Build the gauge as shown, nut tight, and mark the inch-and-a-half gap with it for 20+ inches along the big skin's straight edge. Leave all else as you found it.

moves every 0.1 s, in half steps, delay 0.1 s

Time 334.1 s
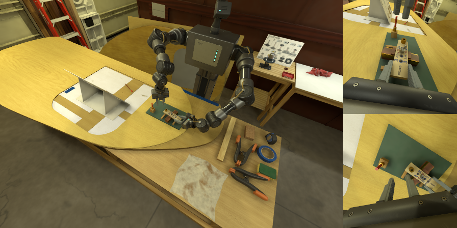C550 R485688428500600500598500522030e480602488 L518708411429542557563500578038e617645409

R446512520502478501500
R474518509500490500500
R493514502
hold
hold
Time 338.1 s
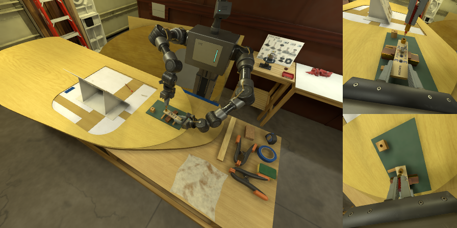C550 R499689428494599492562510577007e484597488 L518708411429542557563500578038e617645409

R498520499
R498526499
R500522500498500499500
R500520500
R499514502
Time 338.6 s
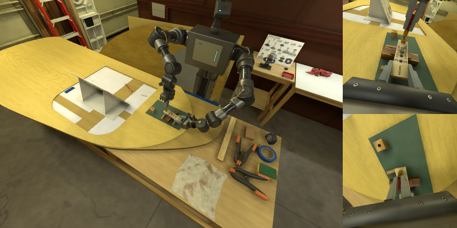C550 R499694428494599491562511577007e483600487 L518708411429542557563500578038e617645409

R499508502
hold
R501504502
R501504502
R501506502506498495500
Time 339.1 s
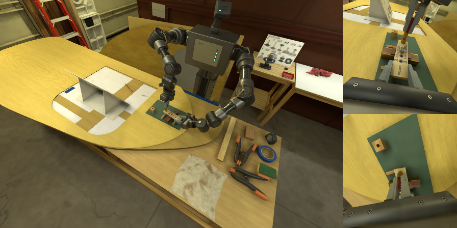C550 R499696428494599490562511577007e482601487 L518708412429543557563500578038e617645409

R498504499510500493500
R499502498513500491500
R499504498511500491500
R499504496
R499506498
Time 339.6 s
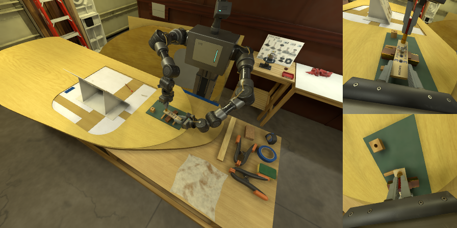C550 R499697428501600498563501578007e484603485 L518708412430542557563500578038e617645409

R499502498500500500500
R500502500
hold
hold
R500508500
R500514500
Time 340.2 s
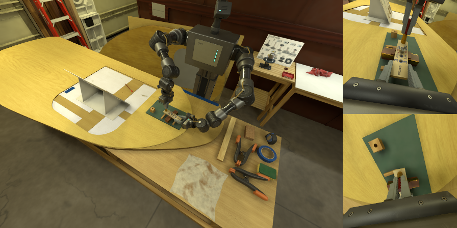C550 R499697427501600499563500578007e484604485 L518708412429543557563500578038e617645409

R500520500
R500526500e504510495
R501528498
R501532498
hold
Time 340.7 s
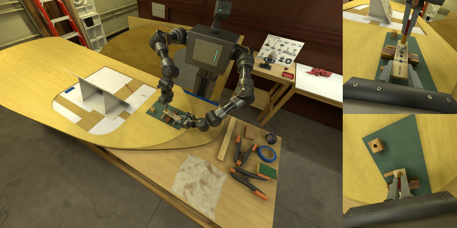C550 R498698428501600498563501578007e484604485 L518708412430544556562500578038e617644409

hold
hold
R502522499
R502512499501500502540
R502506499
R502500499502500501500
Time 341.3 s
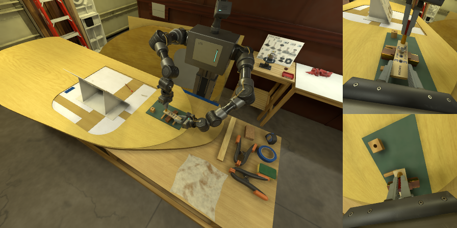C550 R499698428501600498563501578007e484604485 L518708412429543556562500578038e617645408

hold
hold
R506506495501500502500
R514518487504500507500
R525534480507500510500
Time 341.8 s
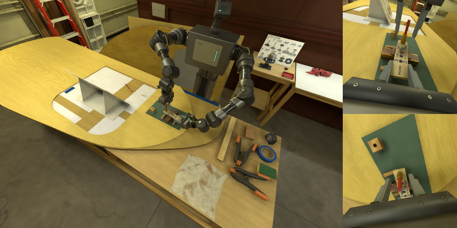C550 R499698427501600499563500578047e485604484 L518708412429542557563500578038e617645409

R527544479507500510500e565548465
R519542485507500506500e547548474
R506532493e520534487
R500516500e503516497
R499506502
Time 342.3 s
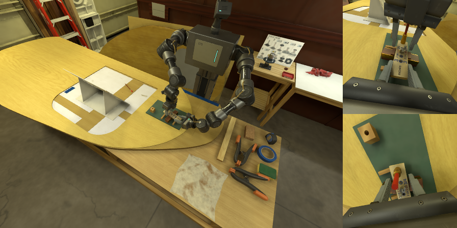C550 R504707423495600505563499578047e497614477 L518708412429542557563500578038e617645409

hold
hold
R500500500499500502478
hold
hold
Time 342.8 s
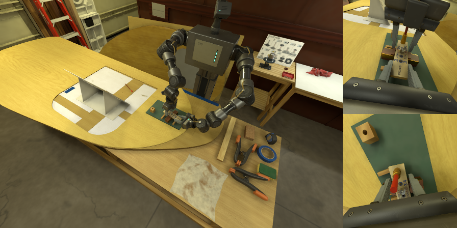C550 R504708423494600505563500578047e497614477 L518708412429542557563500578038e618645409

hold
hold
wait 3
L500502500499500498517
hold
hold
